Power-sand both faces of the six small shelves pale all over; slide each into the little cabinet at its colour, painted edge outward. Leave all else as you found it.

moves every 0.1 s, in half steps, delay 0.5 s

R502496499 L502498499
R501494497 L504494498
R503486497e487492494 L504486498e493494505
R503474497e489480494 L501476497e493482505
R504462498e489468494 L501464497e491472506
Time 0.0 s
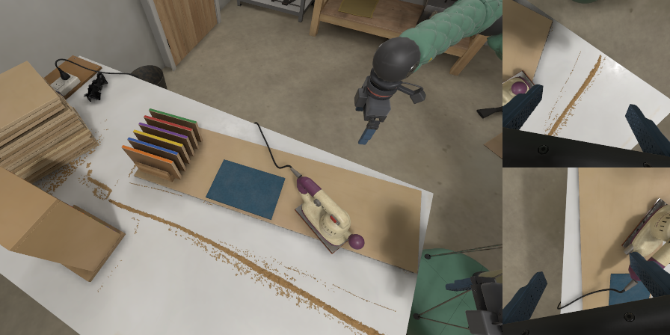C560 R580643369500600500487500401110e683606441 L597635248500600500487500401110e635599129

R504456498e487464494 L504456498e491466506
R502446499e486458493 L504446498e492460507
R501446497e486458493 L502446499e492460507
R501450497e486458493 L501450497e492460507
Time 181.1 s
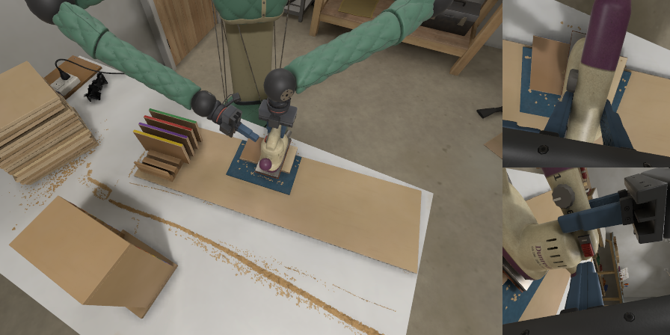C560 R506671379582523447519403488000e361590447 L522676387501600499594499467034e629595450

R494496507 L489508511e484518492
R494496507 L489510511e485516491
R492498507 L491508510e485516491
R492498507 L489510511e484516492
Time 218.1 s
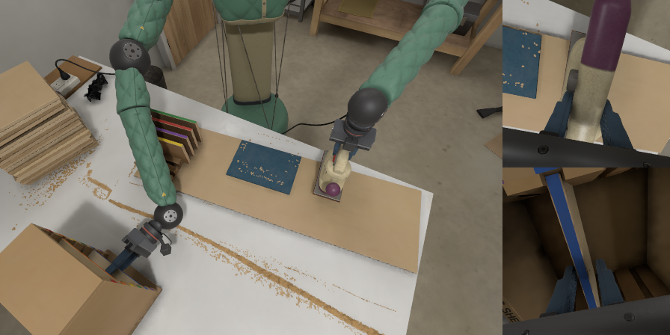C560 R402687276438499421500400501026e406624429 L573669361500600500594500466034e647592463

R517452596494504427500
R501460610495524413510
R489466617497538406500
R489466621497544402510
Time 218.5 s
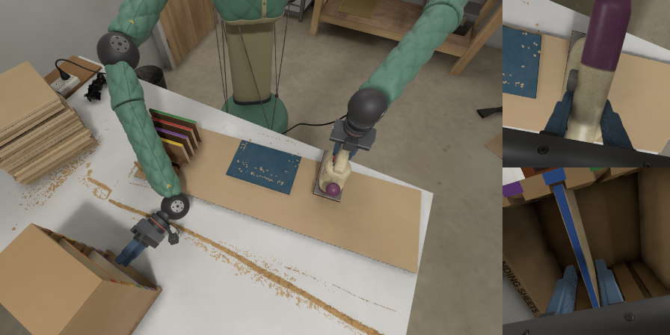C560 R410686286440503420494400501026e393614431 L573669361500600500594500466034e647592463

R489470623498544404500e413510561
R492470620497544406508e420510563
R494464623497548406500e417514572
R496462623498552410503e424518574
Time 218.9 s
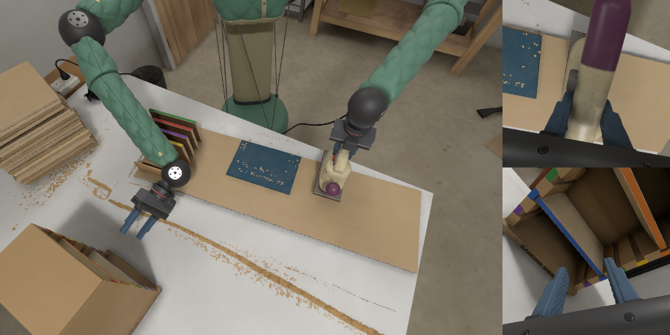C560 R413677307444533424443418508048e368606442 L573669361500600500594500466034e647592463

R492462620502560419500e441516563
R490462614509570432500e456508550
R487462613515580442500e472500533
R488462615521590451500
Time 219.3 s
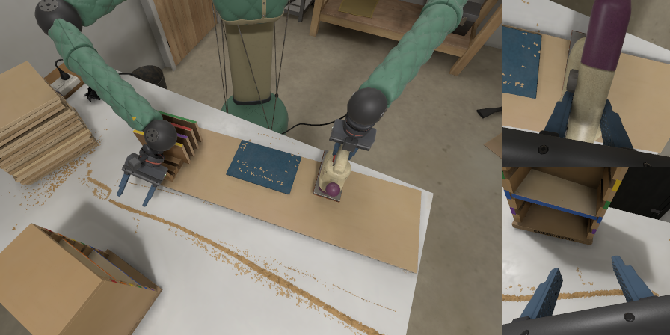C560 R411671332457567439410473534066e347607459 L572669361500600500594500466034e647592463

R489460617525594455500
R488460615528592458500
R489460606527586461500
R492464592523576467500e480496530
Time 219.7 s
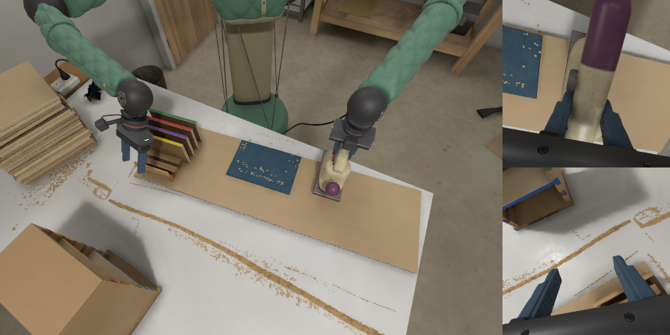C560 R409664357476587456433517572069e334607474 L572669361500600500594500466034e647593463

R497474566516556476500
R498480544511536485500
R502488521507518491500
R501494508503506497500
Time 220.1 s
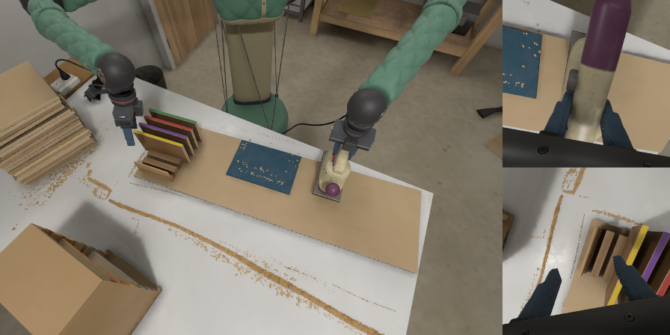C560 R407656380487598486498514599069e327607483 L572669361500600500594500465034e647593463

hold
hold
hold
hold
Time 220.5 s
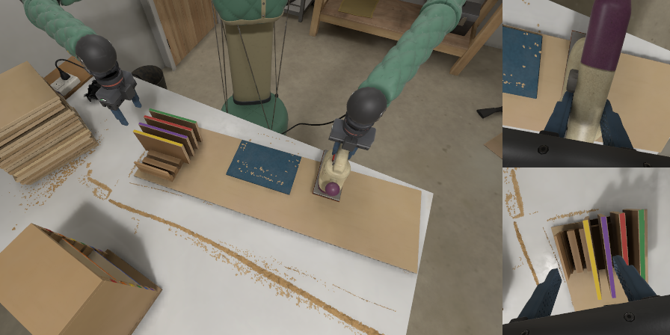C560 R406652392499600498533502594069e323605489 L572669361500600500594500466034e647593463

R503496503
R506496504
hold
hold
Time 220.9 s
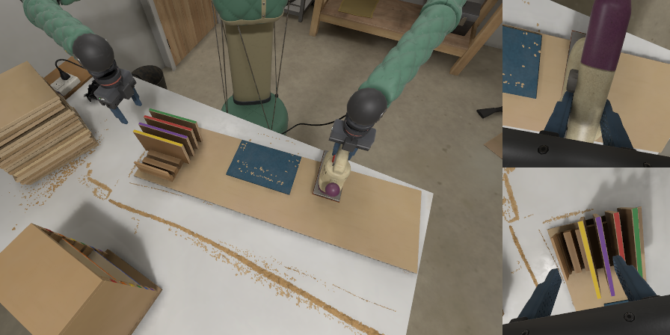C560 R406652392500600499535501594069e323606489 L572669361500600500594500465034e647593463

hold
R506508500500500500494
R516524496500500500475
R530548490
R540566486500500500482
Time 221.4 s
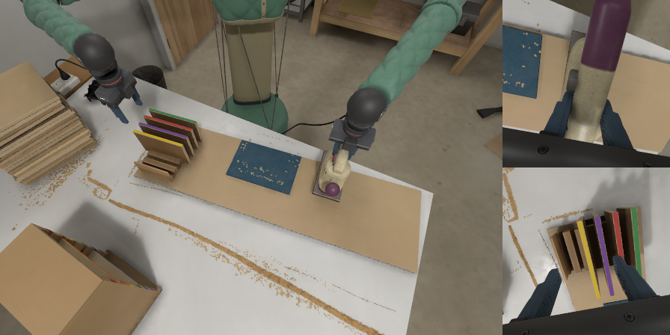C560 R406652392500600499535501594069e323606489 L572669361500600500594500466034e647593463

R543576485
R540578486500500500497e534530456
R529566491e529526465
R516552498
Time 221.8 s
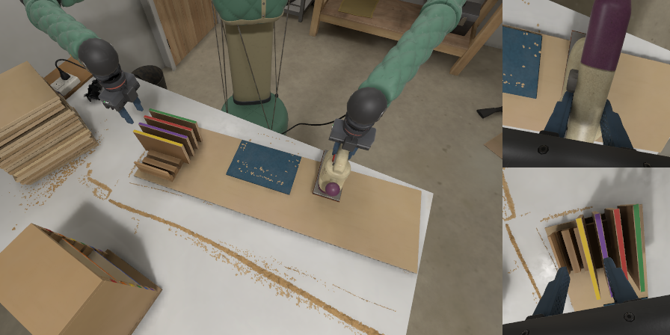C560 R409658391500600500535500594044e325608486 L572669361500600500594500466034e647593463

R505546502
R502542504
R501528502
R503514501500500500497
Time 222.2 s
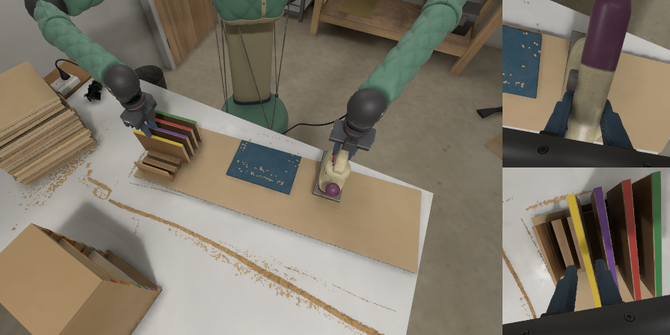C560 R417674387500600500535500594025e329613480 L572669360500600500594500465034e647592463

hold
R502498504
R502496504498500501478
hold
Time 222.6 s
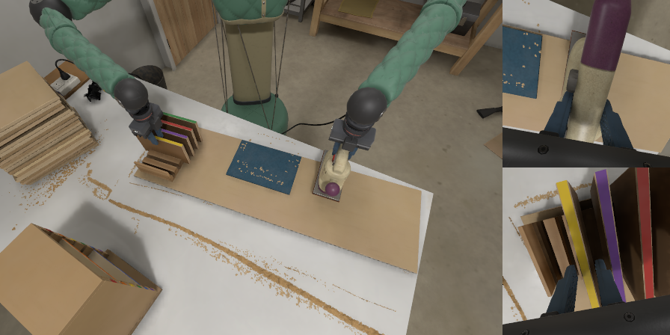C560 R417683387500600500534500594025e330617480 L572669361500600500594500466034e647592463

R501496502500500500500
hold
hold
hold
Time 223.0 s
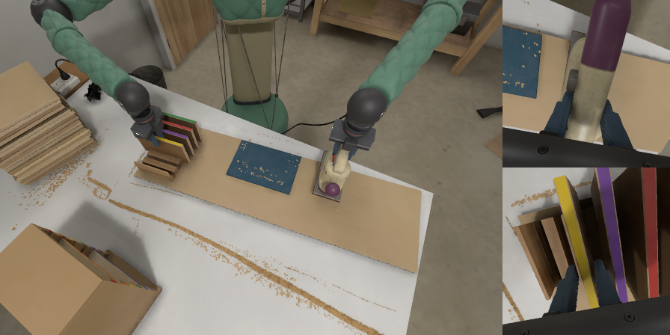C560 R417684387500600500535500594012e330617480 L572669361500600500594500466034e647592463

R502476504
R502454504
R502426504
R502408504
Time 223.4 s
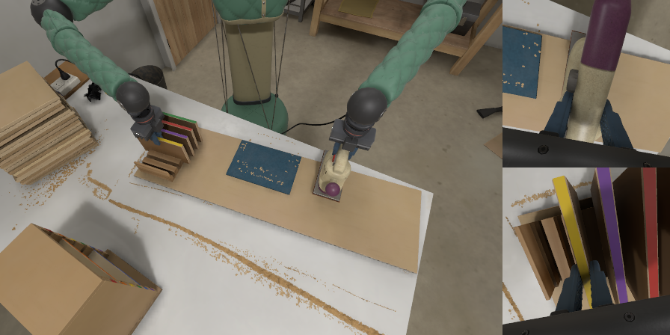C560 R417684387500600500534500594011e330617480 L572669361500600500594500466034e647592463

R503394501496500502500e510472481
R506392500491500504500e510468481
R522396500480500508500e510470481
R543410500466500512500e517478474
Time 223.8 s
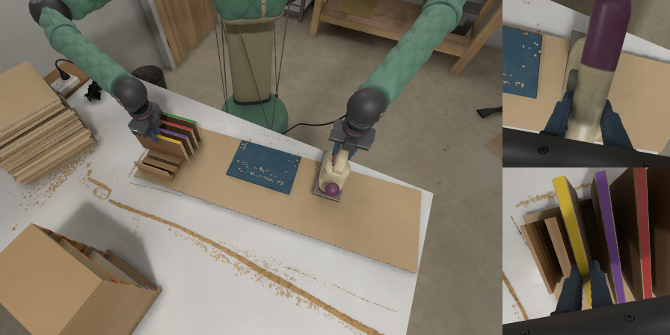C560 R417676387500600500534500594011e330615480 L572669361500600500594500466034e647592463

R579440503457500515500e530490458
R611466507451500518500
R625490510452500520500
R627502511453500517500
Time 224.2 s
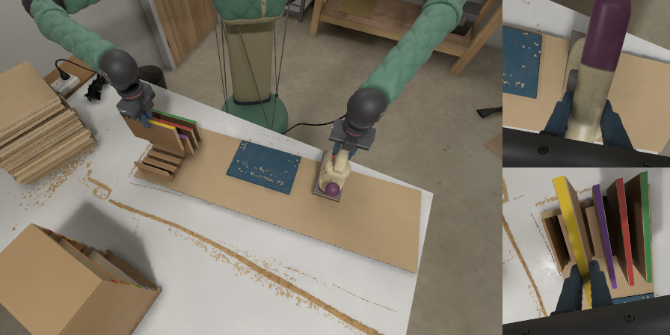C560 R419655387497600492534508594011e329608480 L572669361500600500594500466034e647592463

R626514512457498515500
R622520513460498514500e597534413
R621524516462500513500e605530412
R618526515462500513500
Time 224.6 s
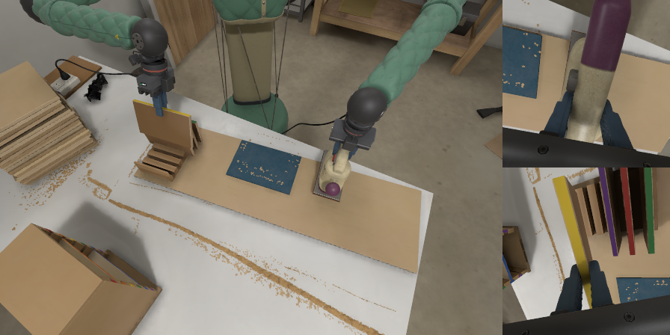C560 R439647387484590460531543585011e337607470 L572669361500600500594500466034e647593463

R619534517465500514500
R614542514467500514500
R603558514471500509500e616544445
R597574515477498507500
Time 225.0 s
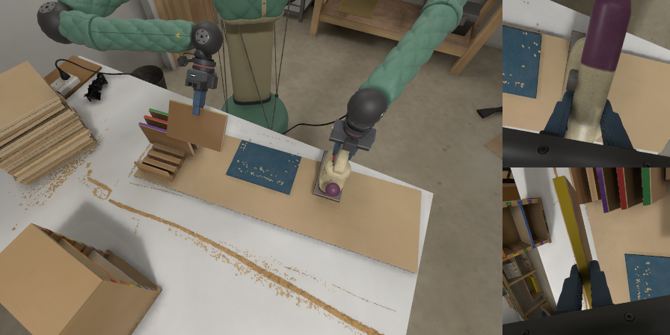C560 R465652389476572435525570567011e355612452 L572669360500600500594500465034e647592463

R585580513481498508500
R580588515483500507500
R579590513483500505500e603560482
R580590515483500505500
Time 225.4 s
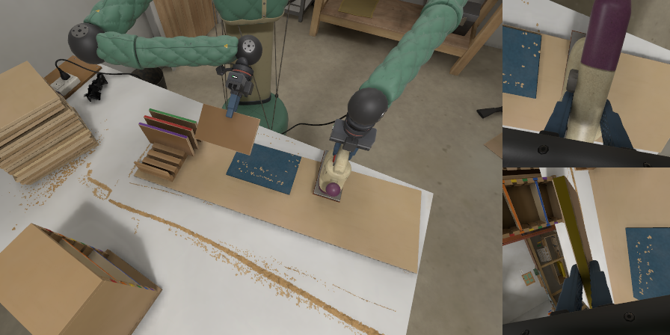C560 R490662392470551420518586548011e381622438 L573669361500600500594500466034e647592463

R567580512487498505500
R549570510491498504500
R525552507494500502500e543534504
R509538505496500502509e523522504
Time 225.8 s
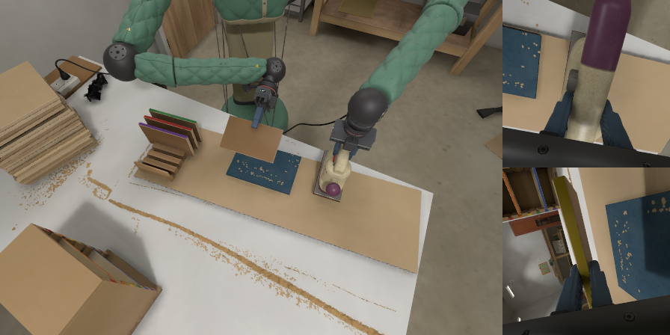C560 R506678394468541414514591538011e397631433 L573669361500600500594500466034e647592463

R499520503e512514504
R496510502500500500529e505510502
R497500499
R497498497500500500538
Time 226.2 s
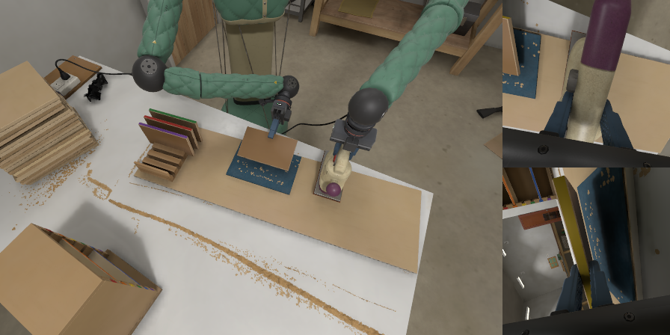C560 R520697396467531411510595529011e417643432 L573669361500600500594500466034e647592463

R497494497
R497496497499500498528
R497496499
hold
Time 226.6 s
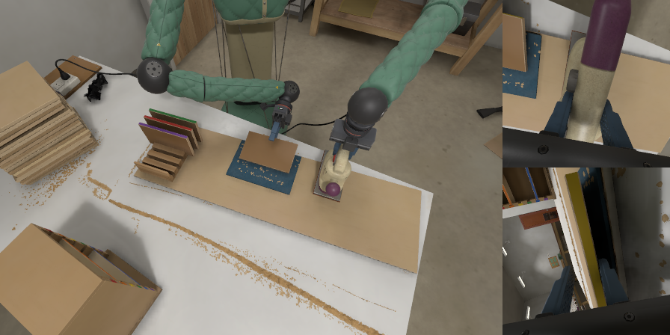C560 R520701396467531411510595529040e418645432 L573669361500600500594500465034e647592463

hold
R500496506
R506494526
R514490544e524500497
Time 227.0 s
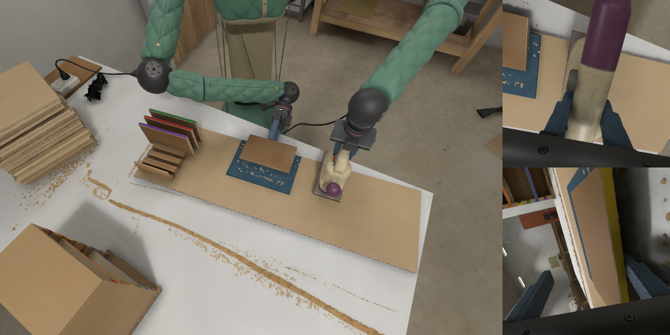C560 R519700395467531411511595529090e418645432 L573669361500600500594500466034e647592463

R516488545502498499500e543444474
R505486533502500499500e562386456
R495486524e555396465
R493486525e534438482
R493488526504502498500e526458489
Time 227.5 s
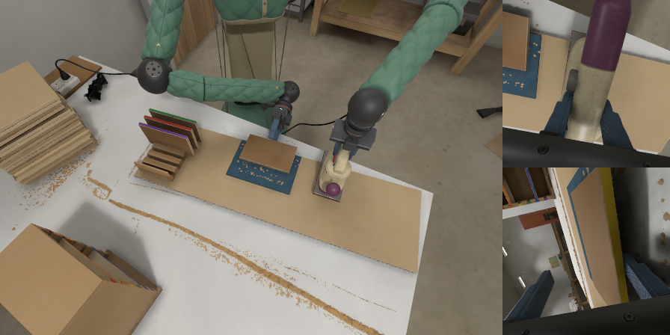C560 R521700398467531411511595529090e420645432 L573669361500600500594500466034e647592463

R494486528e530452488
R490470545506500498500e537420485
R481454570510500498500e540398486
R477444581512500497500e535392490
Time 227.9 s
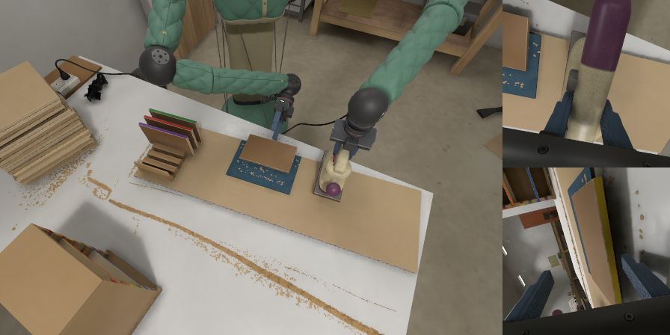C560 R522698404468531411511595529090e428628426 L573669361500600500594500466034e647592463

R473444582511502495500e526408496
R477450570509502496500e516430498 Le485506489
R481462555507502497500e509454501
R488478533506502498500e509466501
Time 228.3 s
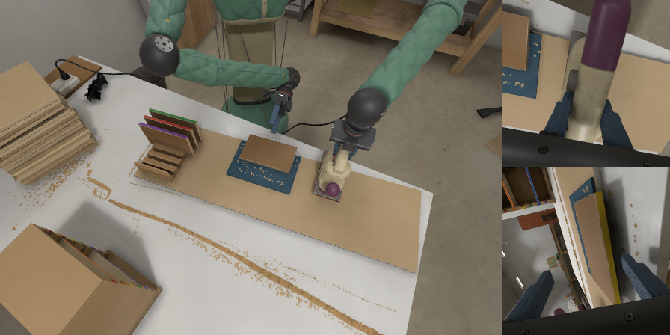C560 R520694412468535412512594533090e436609422 L573669361500600500594500465034e647592463

R493486516e513468501
R497494508
hold
hold
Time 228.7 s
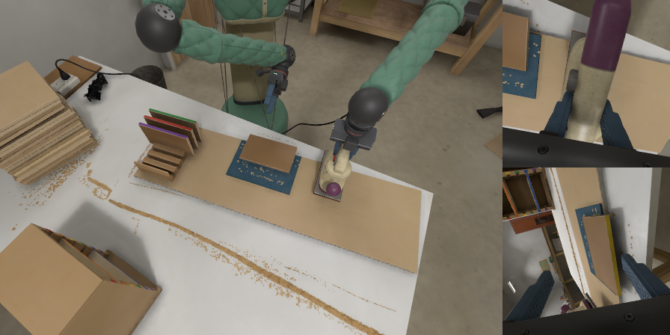C560 R516683428469542414514591539090e441593422 L573669361500600500594500466034e647592463

hold
hold
hold
hold
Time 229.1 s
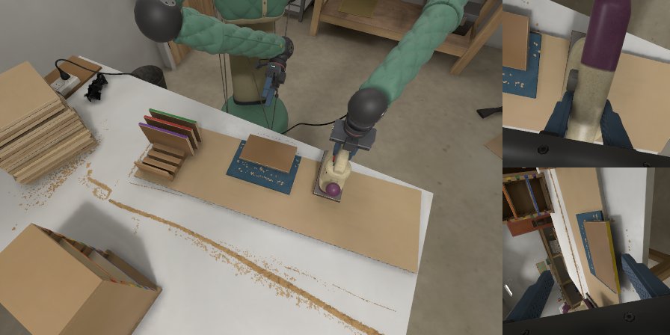C560 R515682431469543415515590541090e443589422 L573669361500600500594500466034e646592462

R496498502
R494498502
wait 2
R494494491500492500494 L490486508
R490490476497482499470 L481486512
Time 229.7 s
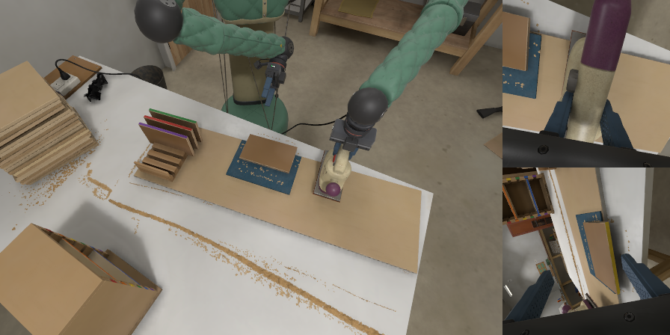C560 R515682431469543416515590541090e443589422 L573669361500600500594500466034e647592462

R482482445491460499500e454424508 L463486521
R473474418487440499460e434390518 L449486529
R469468402484426498464e405378528 L432488540500502500500
R472466399484420498465e387392535 L422488547
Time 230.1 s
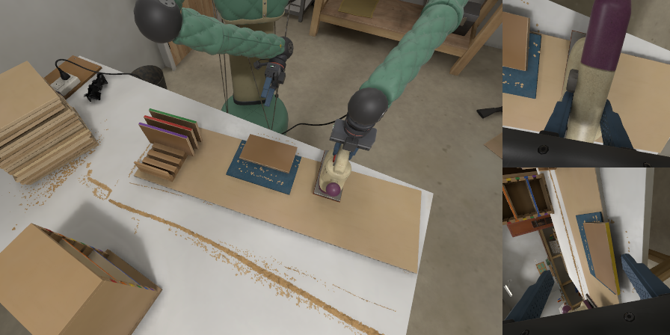C560 R514682430469544415515590541090e441588422 L573669361500600500594500466034e647592462

R482472408487424499500e370440535 L421488549
R495478418490432497500e352494534 L427488545500502500500
R507482422492436497493e341536534 L428490542
R521484418491434495500e337574536 L425492543
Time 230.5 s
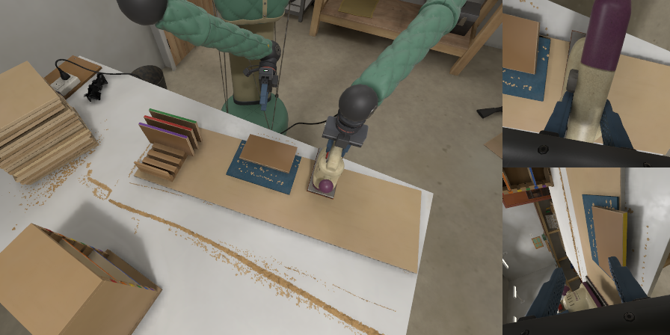C560 R510678416500537407502593537039e428567426 L565669365500600500594500466034e645592461

R527488422493436494494e360608533 L427494545
R529492434494448496500e392624526 L439500540
R532492450495464498500e431618515 L456506529502502499500
R540494466497482499500e477596501 L475512519
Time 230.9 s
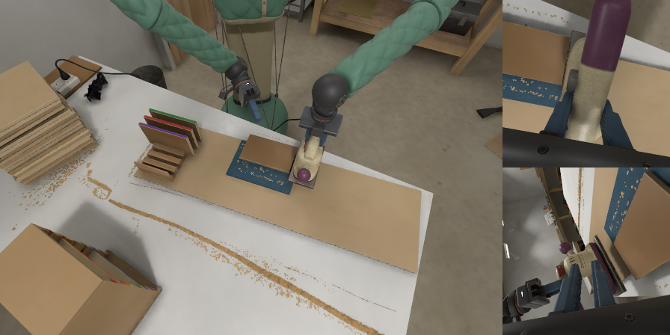C560 R508673397548528417487596525006e398561433 L548669375500600500594500465034e641591458

R545494478e506570489 L487518512e478522487
R540498488e518554486 L499524507e485526489
R527488491e517536489 L503510501e487514488
R514496498 L500510504e487518490
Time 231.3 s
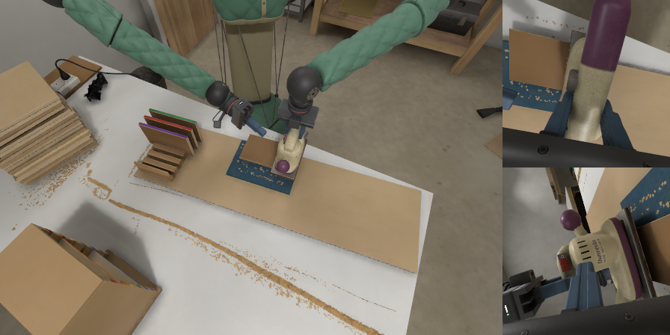C560 R514672382578523442481597514000e375581439 L534671383500600500594500465034e636592455

R507494495 L498508505e487516490
R501494482 Le487512490
R500494474
R503494480
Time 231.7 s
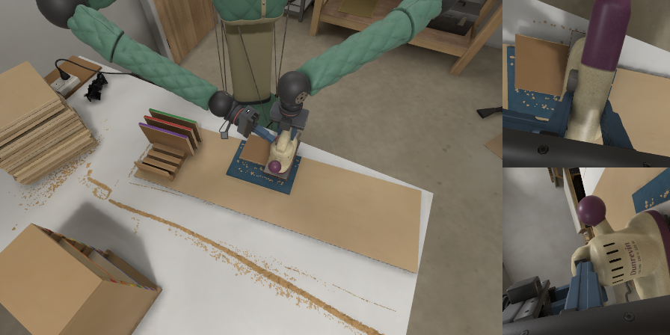C560 R521671377580523445481597513000e375589438 L531676384500600500593500464035e635595454

R498494494 L499508507
R480494504
R470494510
R476496510
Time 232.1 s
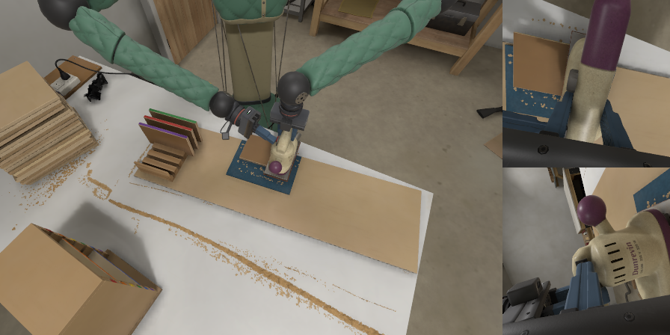C560 R520672375580523445481597513000e375590438 L531676384500600500594500465034e634595454

R491496506
hold
hold
hold
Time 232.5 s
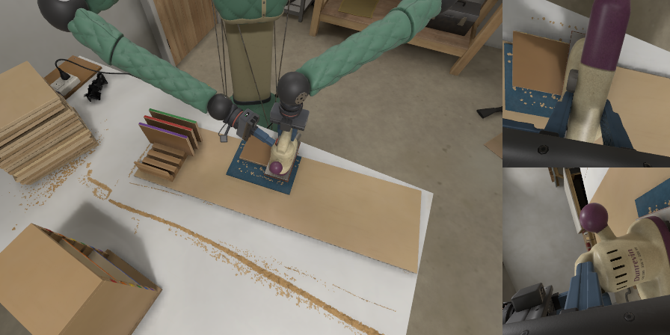C560 R518671374581523446481597512000e371591441 L531676384501600499594499465035e634594453

hold
hold
hold
hold
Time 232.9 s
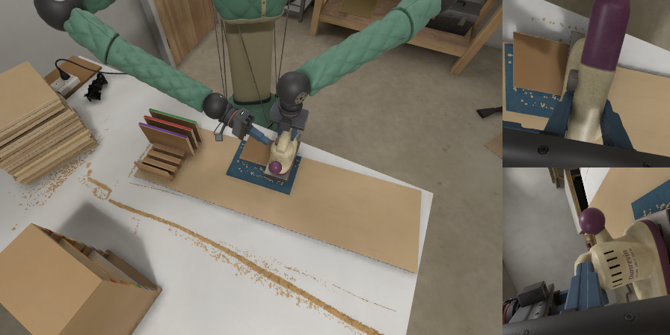C560 R516671375581523445481597513000e370592441 L531676384501600500594499465035e634594453

hold
hold
hold
hold
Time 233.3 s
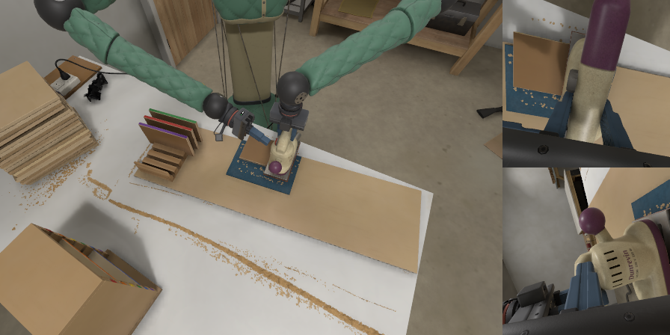C560 R516671375581523445481597513000e370592441 L531676384501600500593499464035e634595453

hold
hold
hold
hold
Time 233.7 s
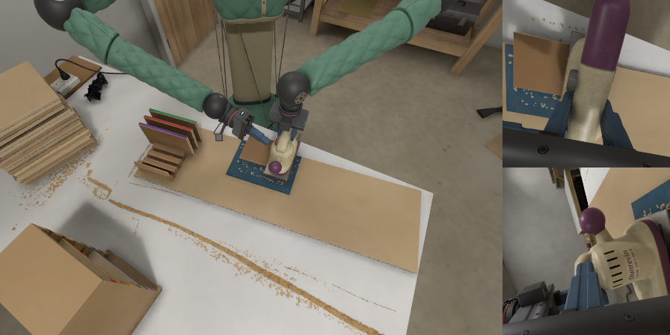C560 R516671375581523445481597513000e370592441 L531676384501600500593499464035e634595453

hold
hold
hold
hold
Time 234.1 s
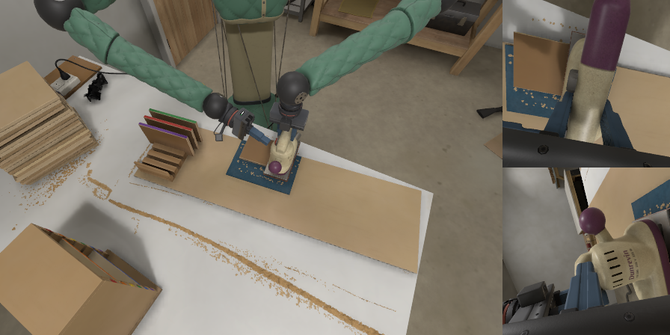C560 R516671375581523445481597513000e370592441 L531676384501600500593499464035e634595453

hold
hold
hold
hold
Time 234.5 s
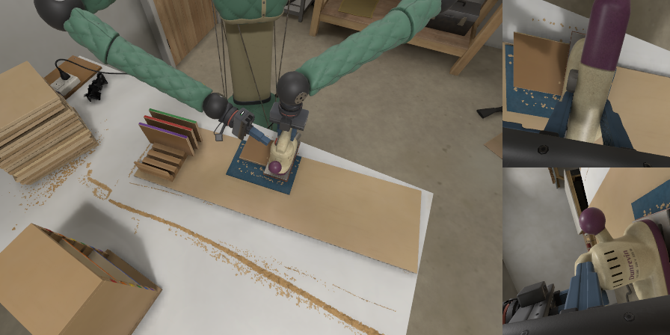C560 R516671375581523445481597513000e370592441 L531676384501600500593499464035e634595453

hold
hold
hold
hold
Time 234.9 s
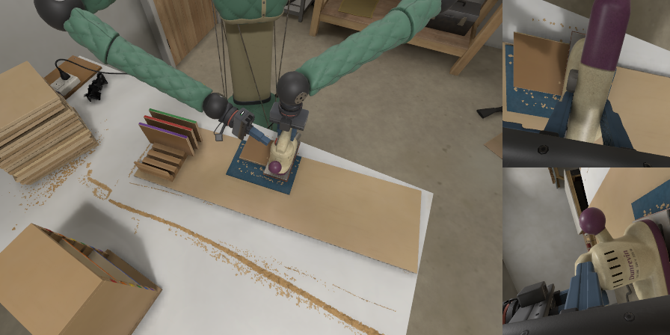C560 R516671375581523445481597513000e370592441 L531676384501600500593499464034e634595453

R503496503
hold
R503496503
hold
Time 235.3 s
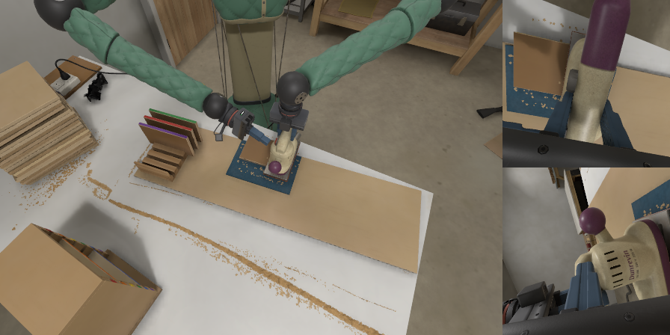C560 R516671375581523445481597513000e370592441 L531676384501600500593499464034e634595453

hold
hold
hold
hold
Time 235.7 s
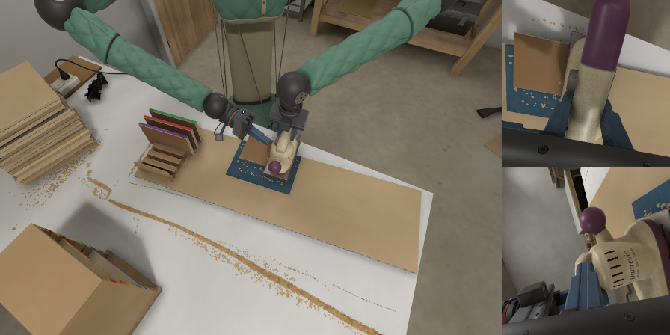C560 R516671375581523445481597513000e370592441 L531676384501600500593499464034e634595453

hold
R499496503 L500508506
R495496504e500512500 L499508507
R494498507e500512500 L495508509e489518489
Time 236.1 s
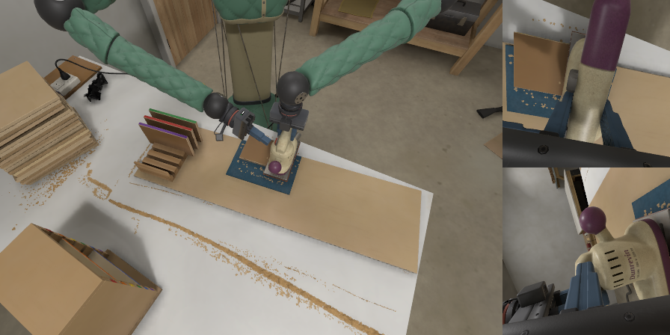C560 R516671375581523445481597513000e370592441 L531676384501600500593499464034e634595453

R492498507e498514501 L493508509e487516488
R491492506e498512501 L491508510e487512488
R490500508e496516502 L491508510e487516490
R492496507e496514502 L489508511e485516491
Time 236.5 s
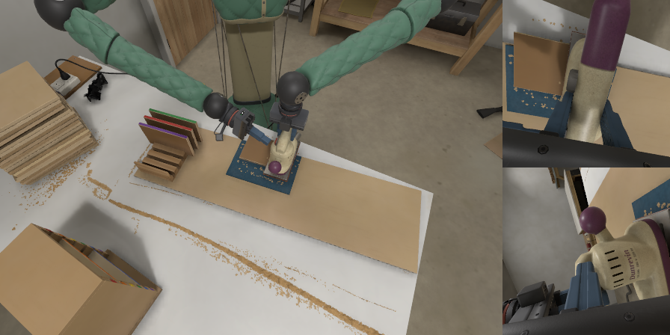C560 R516671375581523445481597513000e370592441 L531676384501600500593499464034e634595453

R491496506e496514502 L489508511e485518491
R491496506e496514502 L491508510e485516491
R491496506e496514502 L491508510e487518490
R492498507e496516502 L489508511e487518490
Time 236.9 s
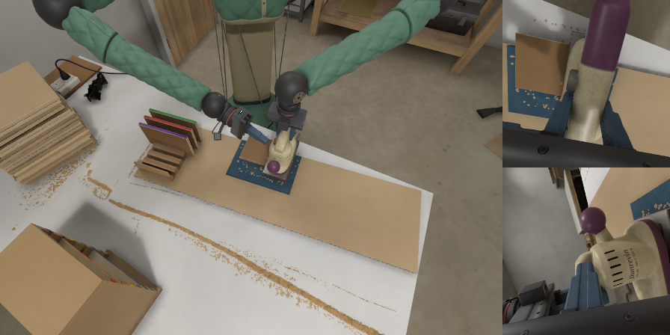C560 R514671376581523445481597512000e368591443 L530676385501600500593499464034e633595453

R492496507e496514502 L491508510e487516490
R492496507e496514502 L489508511e485516489
R492498507e496514502 L487508512e482516488
R491498506e496514502 L489508511e485514489
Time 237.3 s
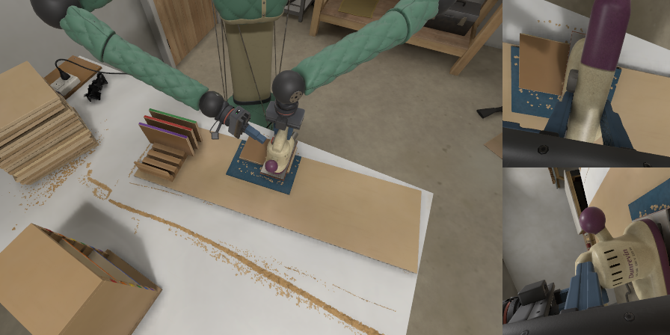C560 R512671377581523445481597513000e366591444 L528676386501600500593499464034e632595452

R491496506e496514502 L489508511e487516490
R491496506e494514502 L489508511e487518490
R492496507e496514502 L489508511e487518490
R492496507e496514502 L491508510e487516490
